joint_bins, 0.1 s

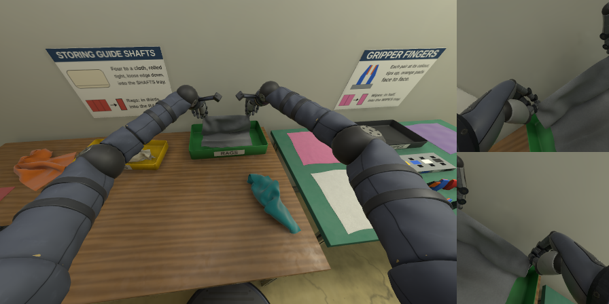R joints 86 15 -82 48 62 -47 31, 803 -96 980, 20 9 -97, 96 16 22, 0, tips 17 54 119, 17 60 127, 4 50 124, -13 48 122, -27 50 109. L joints 77 18 -64 61 37 -62 46, 780 120 979, 22 -5 -97, -97 -4 -22, 0, tips 19 -51 120, 26 -59 127, 4 -48 122, -13 -49 121, -27 -51 109. Torso joints 653. Base. Head 0 44. Camera 132 0 1368, 72 0 -70, 0 -100 0

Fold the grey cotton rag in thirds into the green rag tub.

128 131 127 135 127 124 132 0 128 128 128 128 128 128 128 128 128 128 128 128 128 128 128 126 131 128 135 128 124 131 0 128 128 128 128 128 128 128 128 128 128 128 128 128 128 128 128 128 128 128 128 128
